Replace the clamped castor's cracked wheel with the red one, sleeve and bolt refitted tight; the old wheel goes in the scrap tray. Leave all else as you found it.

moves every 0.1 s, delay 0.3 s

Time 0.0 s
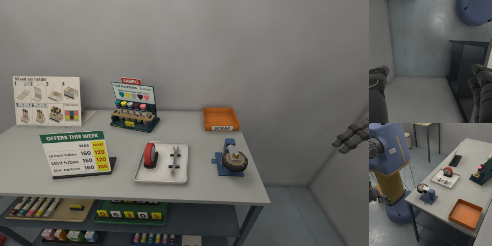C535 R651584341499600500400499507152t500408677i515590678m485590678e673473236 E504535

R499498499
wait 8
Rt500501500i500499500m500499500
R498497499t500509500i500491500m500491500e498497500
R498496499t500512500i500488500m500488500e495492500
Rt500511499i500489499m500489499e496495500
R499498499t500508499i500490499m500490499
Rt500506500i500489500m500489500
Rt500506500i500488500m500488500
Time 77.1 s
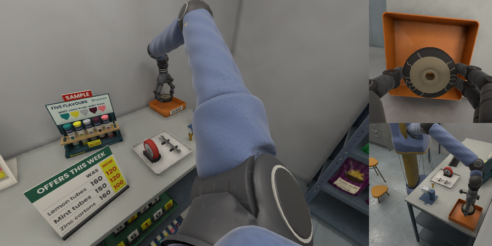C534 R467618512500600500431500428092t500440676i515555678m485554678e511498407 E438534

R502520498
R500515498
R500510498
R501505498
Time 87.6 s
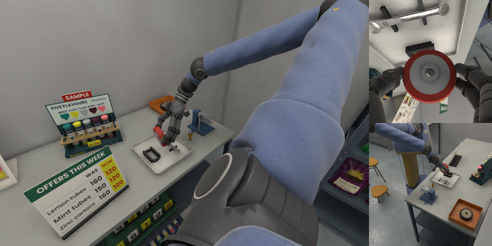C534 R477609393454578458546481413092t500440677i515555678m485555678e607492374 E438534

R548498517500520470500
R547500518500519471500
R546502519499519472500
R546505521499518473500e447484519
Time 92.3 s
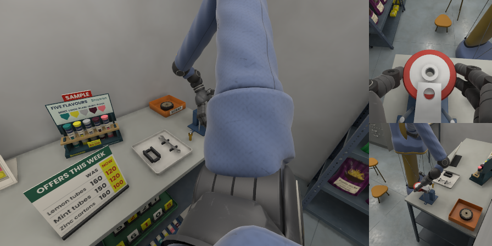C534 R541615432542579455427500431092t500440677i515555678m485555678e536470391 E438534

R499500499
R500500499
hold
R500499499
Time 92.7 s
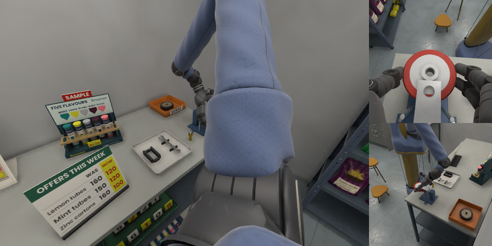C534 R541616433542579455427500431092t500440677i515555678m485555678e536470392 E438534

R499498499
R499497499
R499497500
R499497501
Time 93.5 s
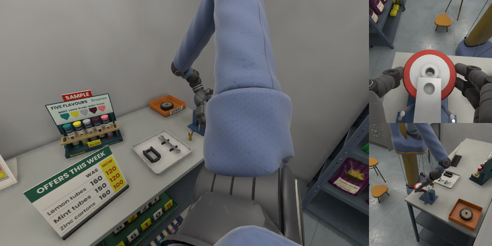C534 R540616434542579455427500431092t500440677i515555678m485555678e535471392 E438534

R496497503
R496497503
R496497502
R497497502
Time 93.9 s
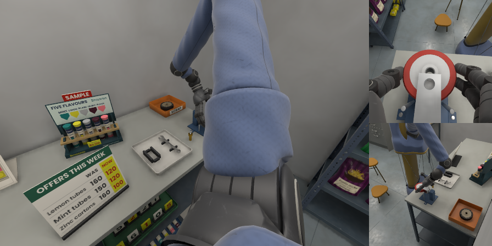C534 R539616435542579455427500431092t500440677i515555678m485555678e533471393 E438534

R497497503
R496497503
R496497503
R496497502
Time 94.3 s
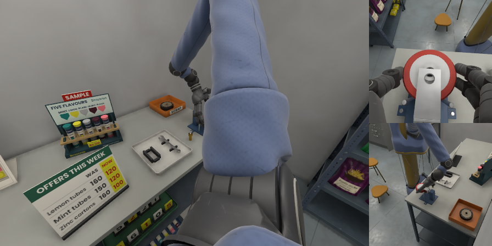C534 R537616437542579455427500431092t500440677i515555678m485555678e532472393 E438534

R497497501
R499497500
hold
hold
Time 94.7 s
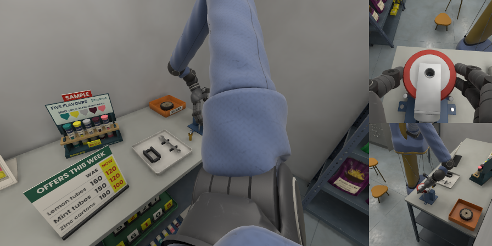C534 R536616438542579455427500431092t500440677i515555678m485555678e530473394 E438534

R500497500
R500497501
hold
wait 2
R500498499t500513500i500490500m500489500
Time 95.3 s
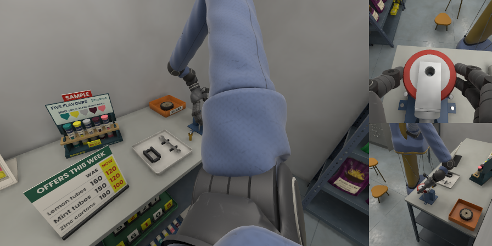C534 R535616439542579455427500431092t500440677i515555678m485555678e529473394 E438534

Rt500499500i500500501m500499500
Rt500499500i500501500m500501500
Rt500497500i500502500m500503500
Rt500497500i500503500m500503500
Rt500493500i500509500m500508500
Rt500496500
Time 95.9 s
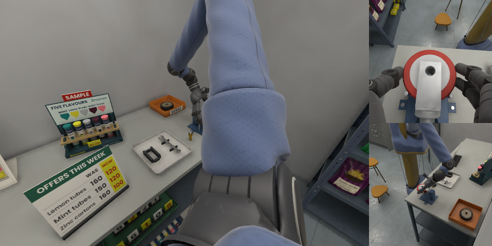C534 R535616439542579455427500431096t500438677i515556678m485557678e529473394 E438534

Ri500505500m500505500
Rt500501500
hold
hold
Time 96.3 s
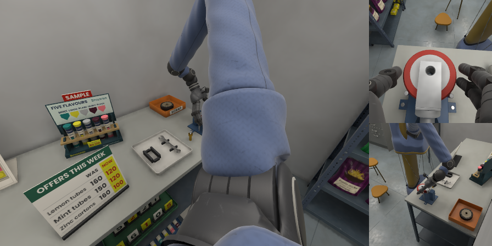C534 R535616439542579455427500431109t500433677i515564678m485564678e529473394 E438534

hold
R497492502
R494485506
R489478510
R486474511500499500500
R484473509500495502500
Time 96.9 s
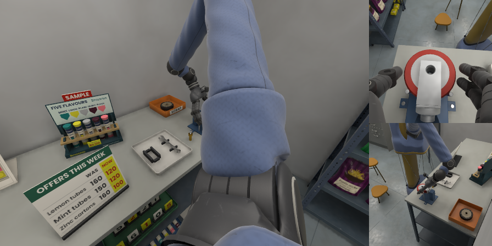C534 R534614440542579455427500431109t500434677i515565678m485565678e528473394 E438534

R485477503500490505500t500505500i500497500m500496500
R486482494500482509500t500512500i500489500m500488500
R486488485501475512500m500488500
R486491479501471514500t500508500i500489500m500488500e530472476
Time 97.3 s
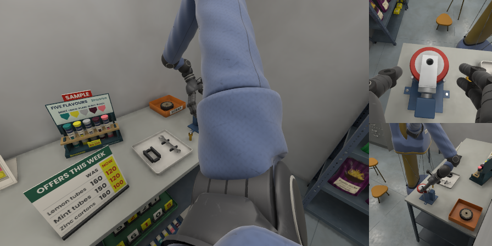C534 R528604445543580458431498427109t500434677i515565678m485565678e520469391 E438534

R487494477500469515500t500504500i500489498m500488496e535474475
R487495476500468516500t500504500i500489494m500488491e541478474
R487496476500467517500t500505500i500488488m500487485e546482473
R487495476500467517500t500510492i500487484m500488486
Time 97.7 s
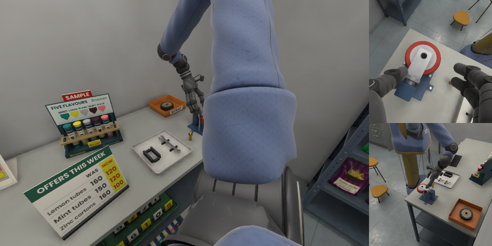C534 R522600439541588474465489407084t500446677i515553678m485551678e528457381 E438534

R487495476500467517500t500512487i500489488m500489491
R487496476500467517500t500512485i500490494m500497497
R489498477500469516500t500511489i500497498m500496499
R491503481500474514500t500508494i500496500m500497500e555515492
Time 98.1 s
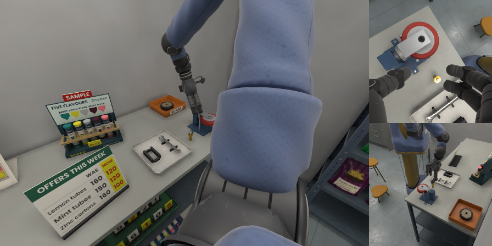C534 R516599430527596492517487402057t500455673i515535664m485533662e547447368 E438534

R492509485500479512500t500506498i500498500e560531506
R495516490499485508500t500501502i500499500m500499500e551538516
R497521493500490505500t500498502i500495498m500495498e530532518
R498526495500495502500t500502500i500499500m500499500
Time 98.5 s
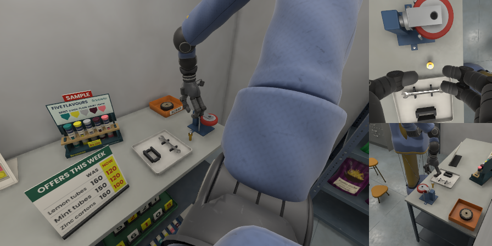C534 R510600422507600500559496419038t500468659i515529660m485529660e569447360 E438534

R498528496t500503498
R500524498
R501517499i500501500
R501508499
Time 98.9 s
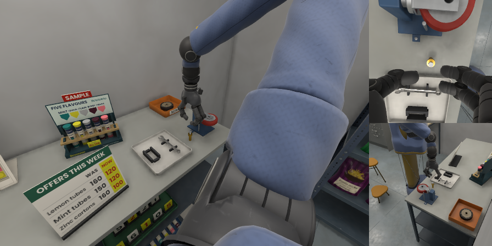C534 R508610419500600500569500428034t500469660i515526660m485526660e583459365 E438534

hold
R501498498
hold
R500499499
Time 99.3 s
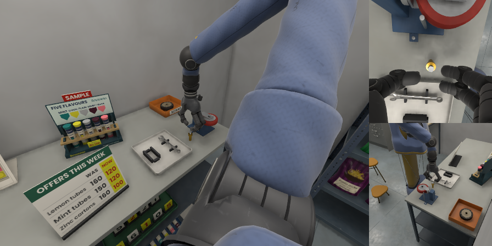C534 R509617419500600500569500427033t500471658i515527660m485527660e582464370 E438534

R500504500
R500510499
R500516499
R500519498
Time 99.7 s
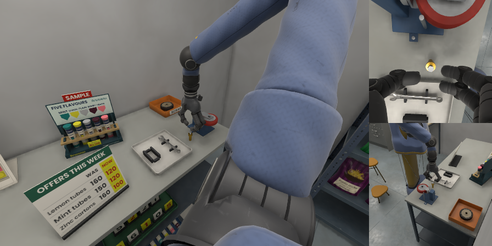C534 R509617419500600500569500427033t500472658i515527660m485527660e583464370 E438534

R500520499
R500518498
R500514498
R500509498
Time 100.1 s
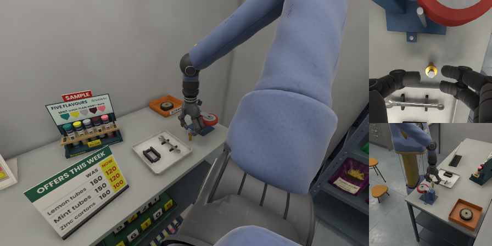C534 R509625419500600500569500427033t500472658i515527660m485527660e582468375 E438534

R500504499
hold
hold
Rt500503500i500497500m500497500
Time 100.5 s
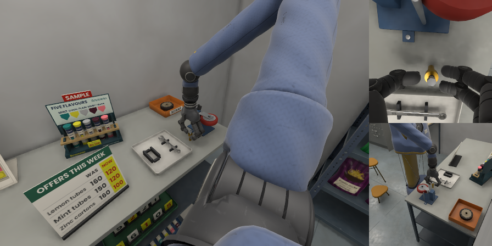C534 R508631419500600500569500427033t500472658i515527660m485527660e582473379 E438534

Rt500505500i500495500m500495500
Ri500495500m500495500
Rt500503500i500495500m500495500
Rt500502500i500495500m500495500
Rt500502500i500495500m500495500
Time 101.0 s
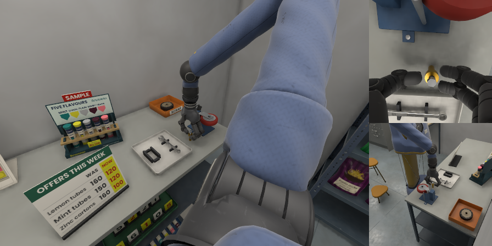C534 R508632419500600500569500427026t500475658i515524660m485524660e582473379 E438534

Rt500503500i500495500m500495500
Rt500504500i500495500m500495500
Rt500504500i500498500m500495500
Rt500499500i500501500m500495500
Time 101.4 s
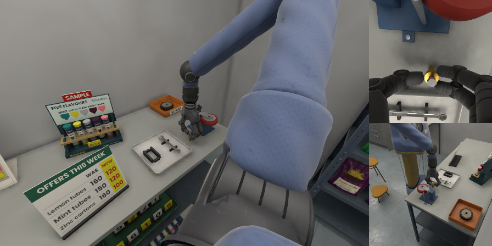C534 R508632419500600500569500427018t500478658i515518660m485518660e582473379 E438534

Rt500501499i500497499m500499499
Rt500504497i500495497m500498497
Rt500506497i500494497m500498498
Rm500497499
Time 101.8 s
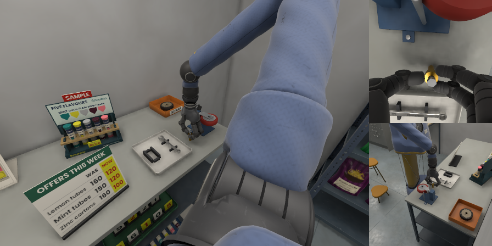C534 R508631420500600500569500427014t500479659i515517661m485513661e582473379 E438534

Rt500505498i500495498
Rm500497499
hold
R501497498500499501500
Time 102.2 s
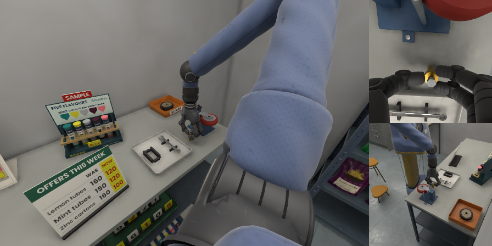C534 R508632419500600500569500427012t500480658i515516660m485513660e582473379 E438534

R501489498500496501500
R500479499500492500500
R500466499500487499500
R500456499500482500500e496472476
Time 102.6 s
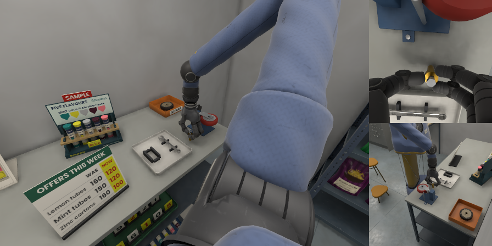C534 R509631419500600500570500428012t500480658i515516660m485513660e582473378 E438534

R500452498500480500500t500506497i500494497m500496498e499472473
R501452499500480500500i500493497e512488479
R505457502500477500500t500507497m500495498e523502486
R511465506499473500500e523506490
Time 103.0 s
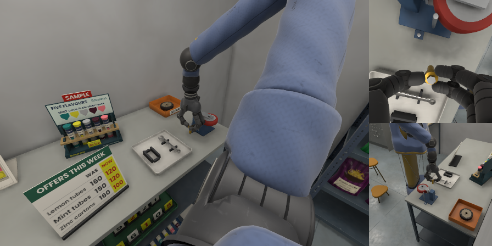C534 R508616419500600500584500445012t500480658i515516660m485513660e582463370 E438534

R518476512499468500500e512499490
R524485516500464499500e501492489
R529491518500462499500e496489490
R530495518500461499500
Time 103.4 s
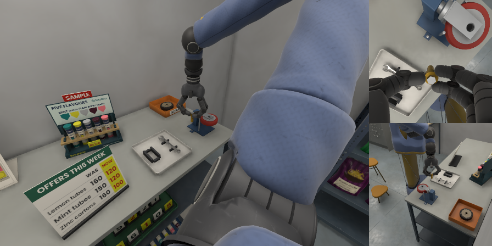C534 R511599422499600500598501480011t500481658i515516660m485513660e589460361 E438534

R532498519500460500500
R533499521500460500500
R533499521500460500500
R524501515501470499500
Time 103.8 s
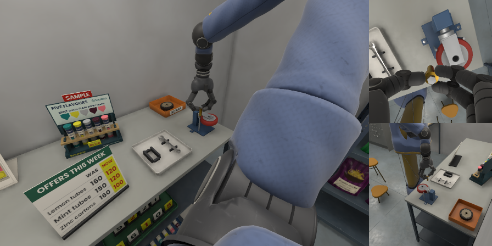C534 R524597430500600500593500536011t500481658i515516660m485513660e589455356 E438534

R512504506501484499500
R504503500
hold
hold
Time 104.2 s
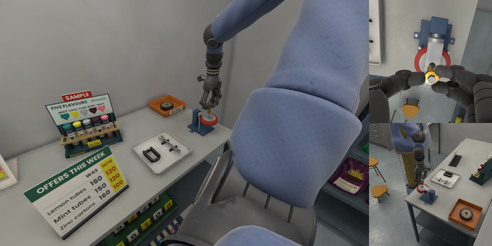C534 R535597438500600500567500574011t500481658i515516660m485513660e585452354 E438534

R500502498501500498500
R500505498502500497500
R500507498502500497500
R500508498
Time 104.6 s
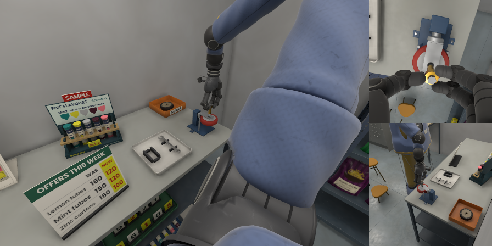C534 R536599438500600500563499578011t500481658i515516660m485513660e585452354 E438534

R500506498
R500503499
R501500499
hold
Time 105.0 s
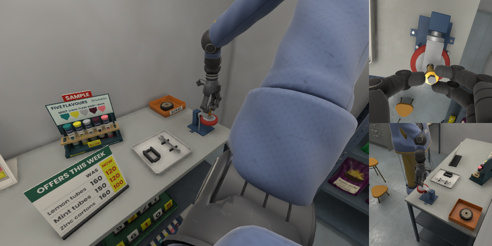C534 R536603438504600502563496578011t500481658i515516660m485513660e583452357 E438534

R500498498
hold
hold
hold
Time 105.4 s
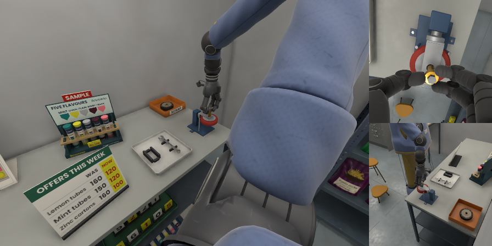C534 R536604438504600502563496578011t500481658i515516660m485513660e583453357 E438534

R500500499
R500503499
R501504499
R501504499
R500503498
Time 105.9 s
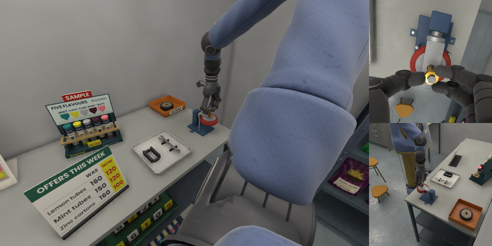C534 R536604438504600502563496578011t500481658i515516660m485513660e583453358 E438534

R500503498
R500504498
R500504498
R501503499
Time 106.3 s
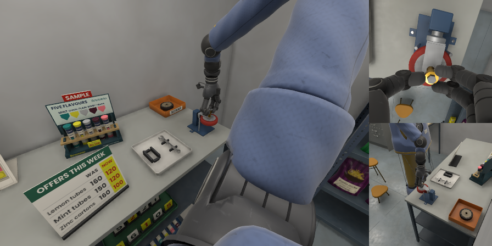C534 R536607438504600502563496578011t500481658i515516660m485513660e583454359 E438534

R501503499
R500503499
R500503498
hold
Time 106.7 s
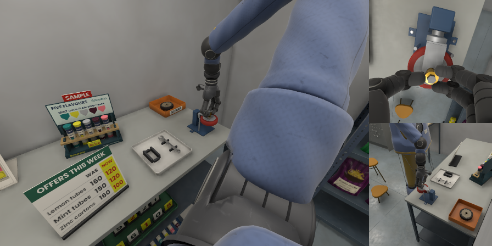C534 R536609438504600502563496578011t500481658i515516660m485513660e583456360 E438534

R500499499
hold
hold
R500499498t500504498i500494497m500497498
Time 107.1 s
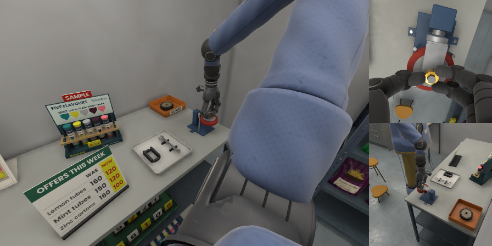C534 R536611438504600502563496578011t500481658i515516660m485513660e584457361 E438534

Rt500502499i500498499m500499499
Rt500499500i500501500m500501500
Rt500498500i500502500m500502500
Rt500497500i500503500m500503500
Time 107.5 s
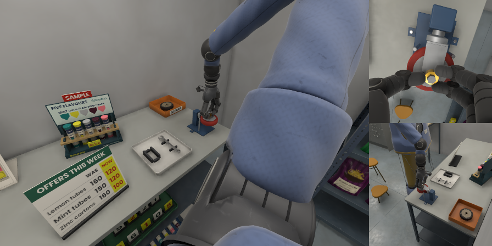C534 R536611438504600502563496578011t500481658i515516660m485513660e584457361 E438534

Rt500496500i500504500m500504500
R500498499t500495500i500506500m500509500
Rt500498500i500504500
Rm500505500
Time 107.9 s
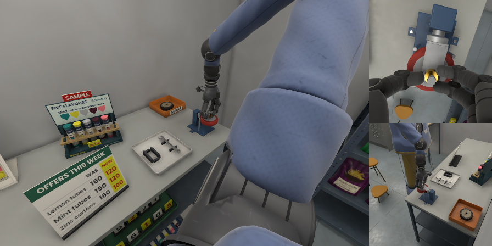C534 R536611438504600502563496578017t500478658i515519660m485516660e584457361 E438534

hold
hold
R501494499500500501500
R501491499499500503500
R503491498498500503500
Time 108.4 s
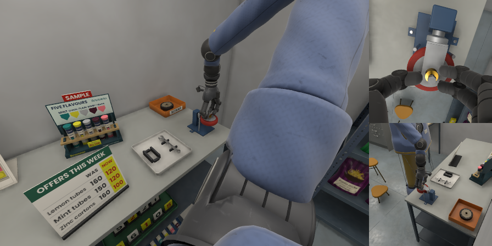C534 R536611438504600502563496578026t500475658i515523661m485523660e584457362 E438534

R505494497499499502500t500504500i500496499m500496500
R504496497t500503500i500498499m500499500
R503497497500500501500t500503500i500497500m500497500
R502498498i500499500
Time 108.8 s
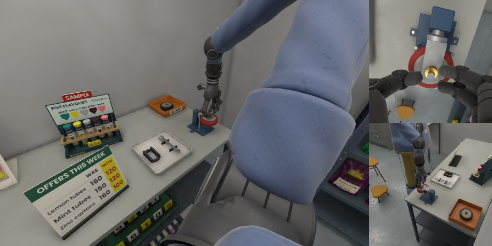C534 R537608438501600500563499578026t500475658i515523661m485523660e586456360 E438534

Rt500503499i500497499m500497499
Rt500500499i500499500m500499500
Rt500502499i500497499m500498499
Rt500503501i500496500m500496500
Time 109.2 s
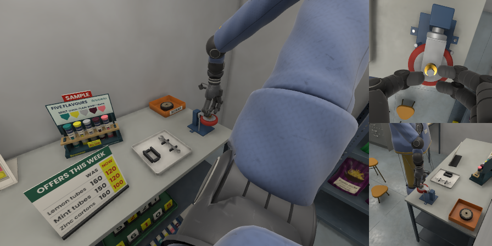C534 R538608437499600501563500578020t500478658i515520660m485520660e587456358 E438534

Ri500496500
Rt500503501i500496501m500496501
Rt500504500i500496500m500496500
Ri500495500m500495500
Rt500504500i500499500m500495500
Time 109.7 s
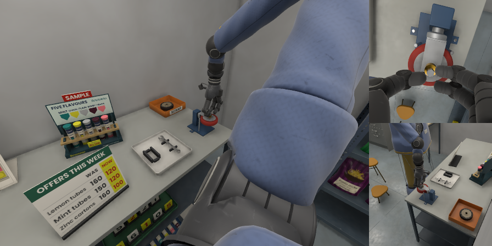C534 R538608437499600500563500578013t500481658i515517659m485517660e587456358 E438534

Rt500499500m500495500
Ri500500499m500495500
Rt500502498i500497498m500500499
Rt500505497i500496498m500499498
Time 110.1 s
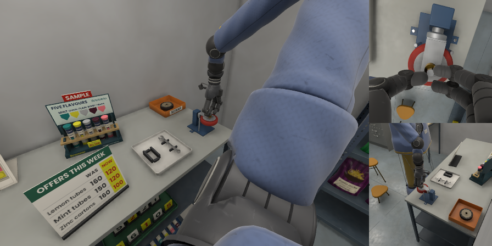C534 R538608437499600500563500578006t500484659i515514661m485512660e587456358 E438534

Rt500507497i500494498m500498498
hold
Ri500493497
Ri500492497
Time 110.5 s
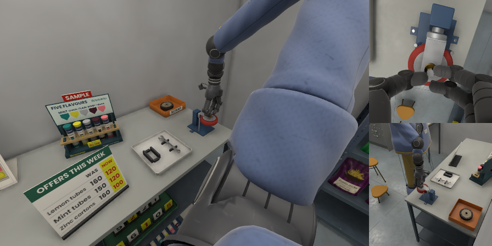C534 R538608437499600500563500578004t500484659i515514660m485508659e587456358 E438534

Rt500507496
Rm500499500
R500499498500511500500
R499499497500531500500
R498499497500545500500
R498499497500550500500
